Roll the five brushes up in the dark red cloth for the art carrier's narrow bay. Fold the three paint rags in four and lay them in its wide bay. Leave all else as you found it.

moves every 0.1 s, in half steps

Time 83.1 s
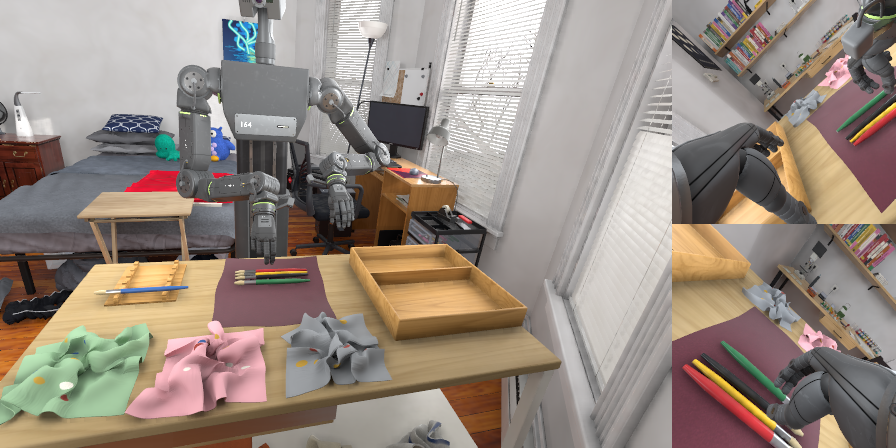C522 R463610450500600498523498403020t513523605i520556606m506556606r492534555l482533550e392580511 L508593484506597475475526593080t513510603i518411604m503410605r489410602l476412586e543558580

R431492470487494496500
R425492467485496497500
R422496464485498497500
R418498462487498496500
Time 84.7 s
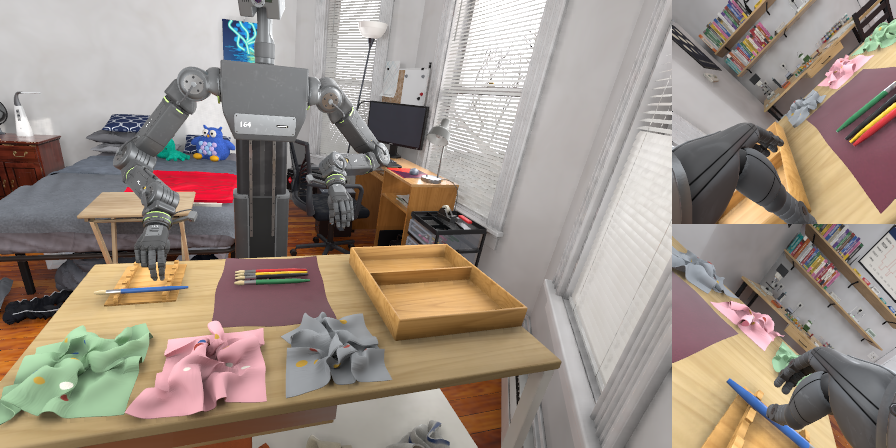C522 R404610419508595471525470408020t513523605i520556606m506556606r492534555l482533550e346564510 L508593484506597475475526593080t513510603i518411604m503410605r489410602l476412586e543558580

R461508487
R472512493
R481520497
R486526499
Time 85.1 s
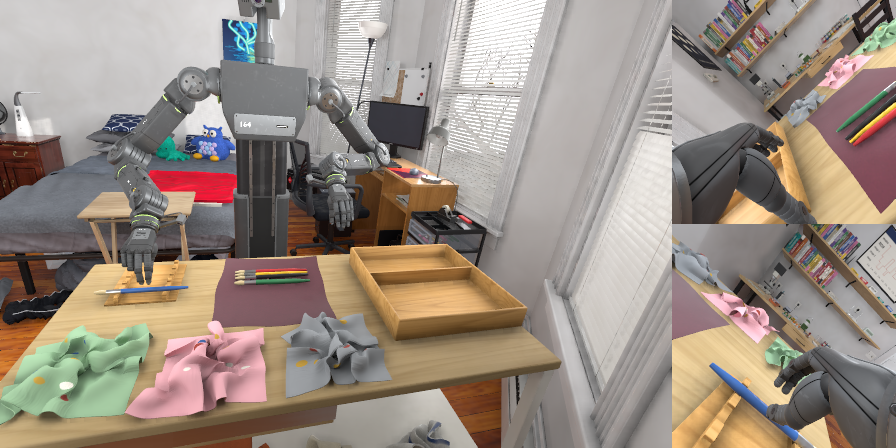C522 R398612417508595470525469408020t513523605i520556606m506556606r492534555l482533550e343562509 L508593484507597475475526593080t513510603i518411604m503410605r489410602l476412586e543558580

R488530500
R490530500
R492524499
R494518501
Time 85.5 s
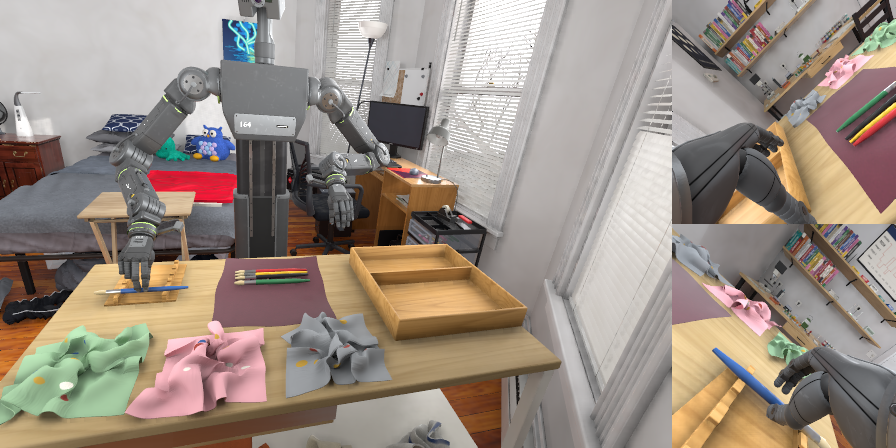C522 R396617417507595470525469408020t513523605i520556606m506556606r492534555l482533550e344563510 L508593484507597475475526593080t513510603i518411604m503410605r489410602l476412586e543558580

hold
R498504502
hold
hold
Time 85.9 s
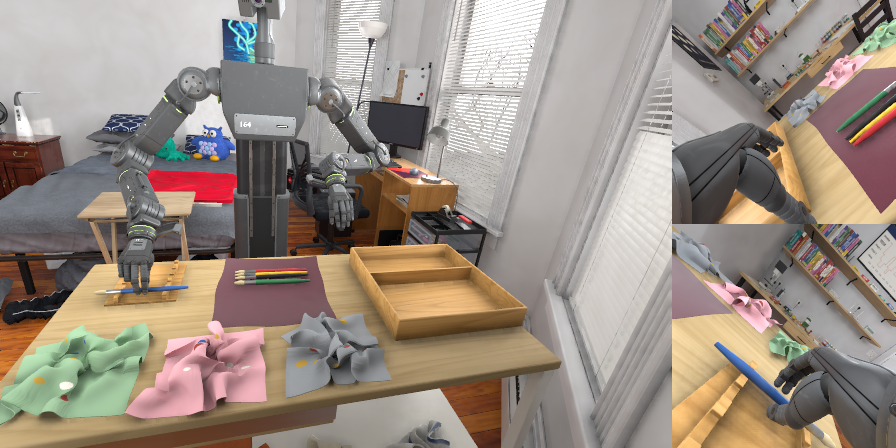C522 R396618417507595470525469408020t513523605i520556606m506556606r492534555l482533550e345564510 L508593484507597475475526593080t513510603i518411604m503410605r489410602l476412586e543558580

hold
hold
hold
R502498502
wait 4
Rt500507500i500493500m500494500
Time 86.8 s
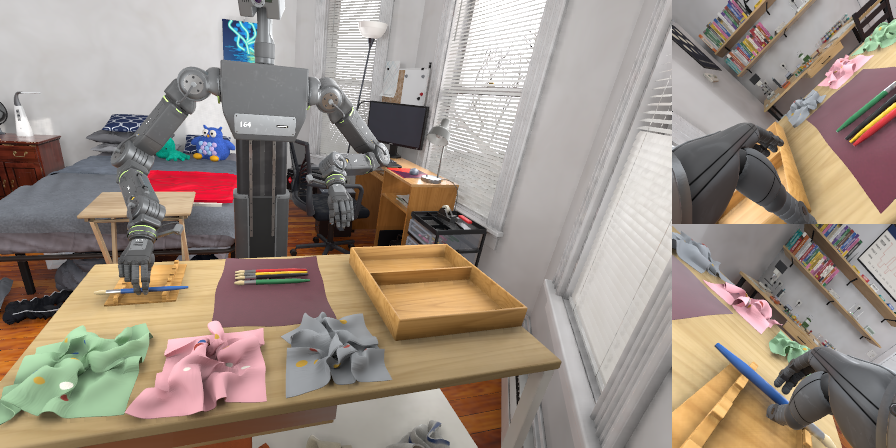C522 R396618416507595470525469408020t513523605i520556606m506556606r492534555l482533550e345564510 L508593484507597475475526593080t513510603i518411604m503410605r489410602l476412586e543558580

hold
Rt500507499i500492499m500494499
Rt500507499i499492499m500494499
Rt500502499i499497499m500498499
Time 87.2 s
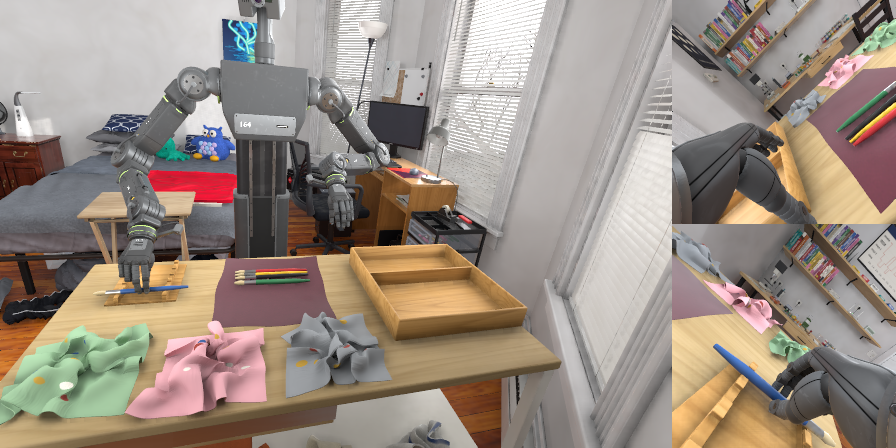C522 R396618416507595470525469408008t512528605i521548606m506549606r492534555l482533550e345564510 L508593484507597475475526593080t513510603i518411604m503410605r489410602l476412586e543558580

Rt501507498i499496499m499498499r500500499l500500499
Rr500500498l500500498
Ri499497499
Rt501506498m500498499r500500498l500500498
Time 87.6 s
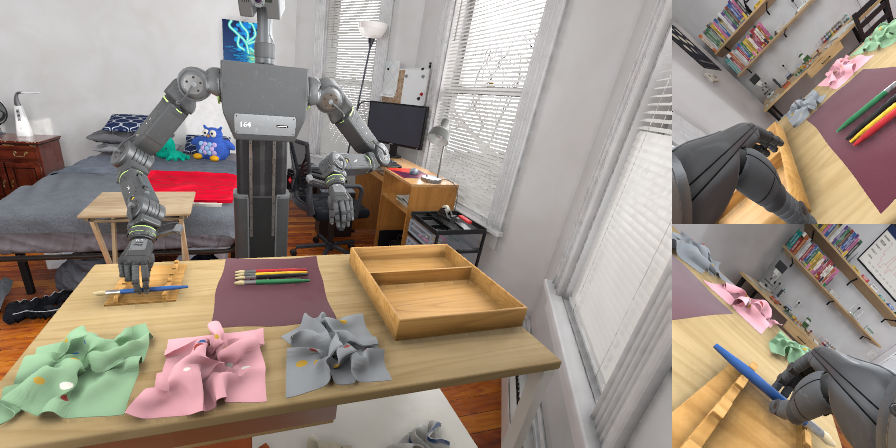C522 R396618416507595470525469408008t512528605i520549606m505550605r492534553l482533548e345564510 L508593484507597475475526593080t513510603i518411604m503410605r489410602l476412586e543558580

hold
hold
Rr500501498l500501499
hold
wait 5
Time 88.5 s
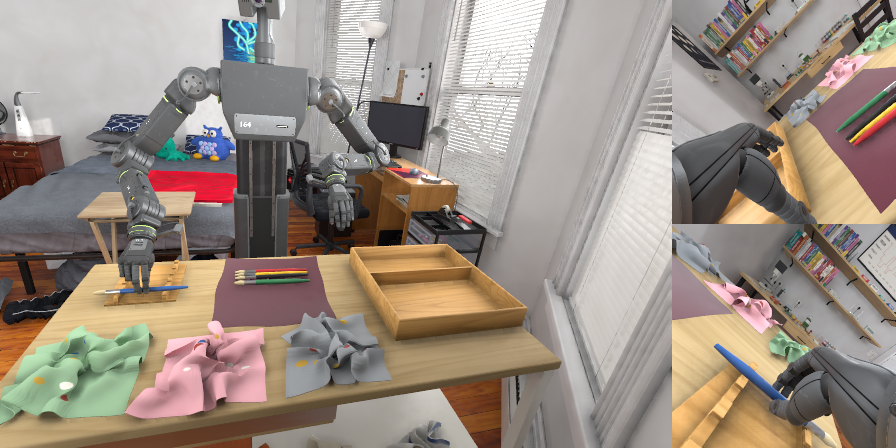C522 R396618416507595470525469408008t512528604i520549606m505550605r492535551l482534546e345564510 L508593484507597475475526593080t513510603i518411604m503410605r489410602l476412586e543558580

R500492502
R500486502
R500476502
R503470504
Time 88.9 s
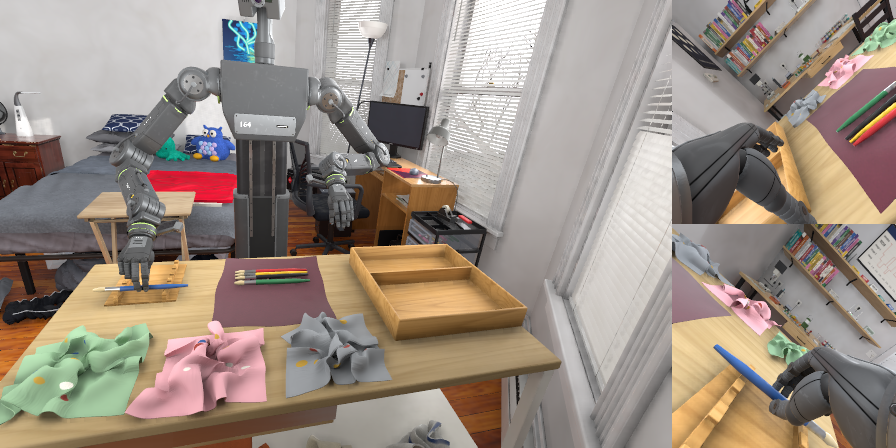C522 R396616416507595470525470408008t512528604i520549606m505550605r492535551l482534546e344563510 L508593484507597475475526593080t513510603i518411604m503410605r489410602l476412586e543558580

R503468504502500500500
R505470503
R507476503
R511484506502500502500
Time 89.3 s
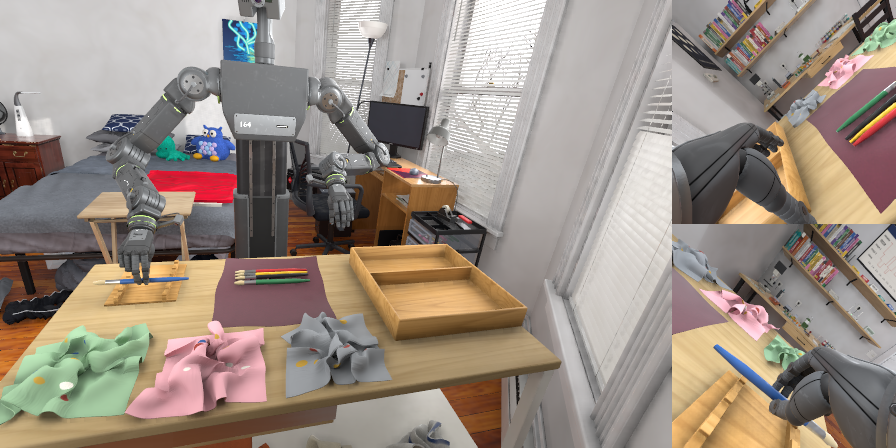C522 R397612417507596471525470408008t512528604i520549606m505550605r492535551l482534546e343562509 L508593484507597475475526593080t513510603i518411604m503410605r489410602l476412586e543558580

R525492512504500501500
R540496519506500501500
R560496526506500501500
R573496533509500502500
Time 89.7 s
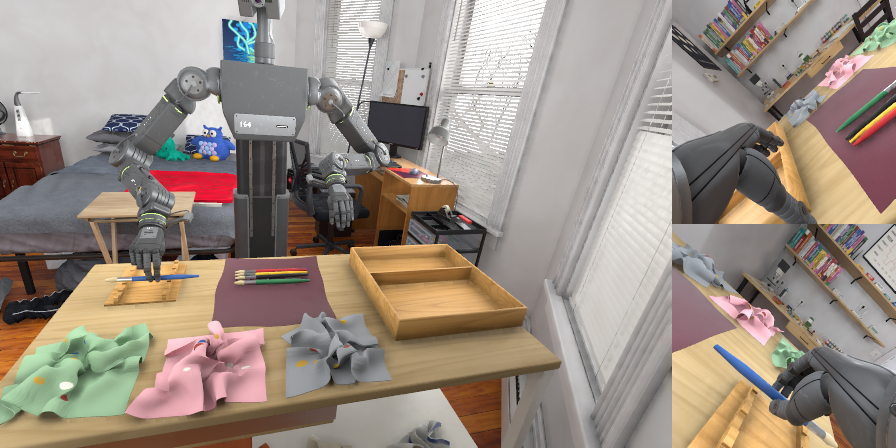C522 R404611420507596475525474407008t512528604i520549606m505550605r492535551l482534546e345563509 L508593484507597475475526593080t513510603i518411604m503410605r489410602l476412586e543558580

R589496538509502502500
R600496544511502502500e560538495
R610496547511502502500t500506499i500496498e570540493
R615498550513502502500
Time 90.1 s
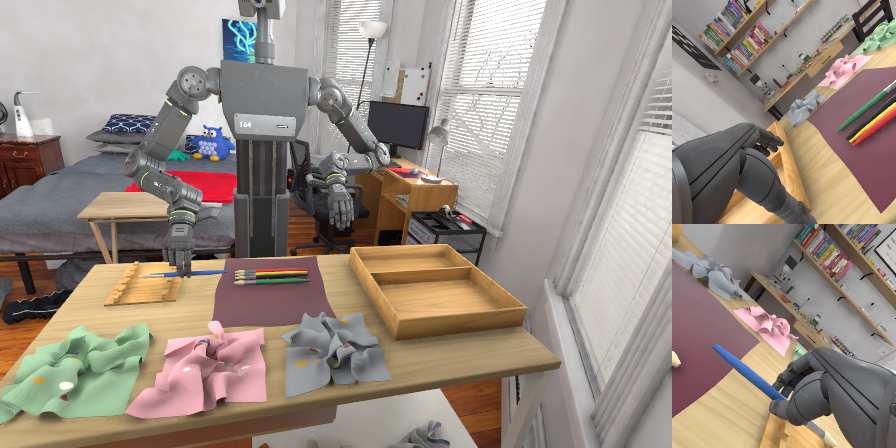C522 R420611427505598480524480405008t512528605i520548606m505550605r492535551l482534546e354569508 L508593484507597475475526593080t513510603i518411604m503410605r489410602l476412586e543558580

R619498551511500502500
R619498551513500502500
R617496549511500504500
R613496548513502504500
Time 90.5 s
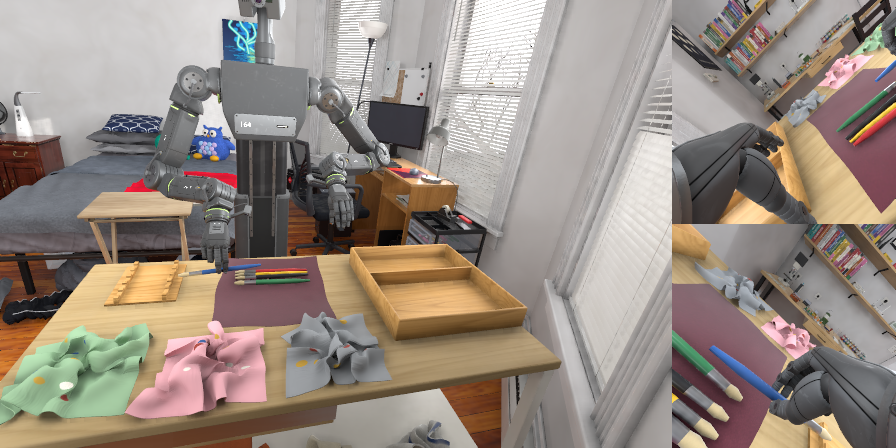C522 R440611435503599487524486404008t512528605i521548605m505550605r492535551l482534546e369576508 L508593484507597475475526593080t513510603i518411604m503410605r489410602l476412586e543558580

R606496545511502502500
R597498541511502502500e584514494
R584498535508500501500e572508493
R568498528508500501500e562504493
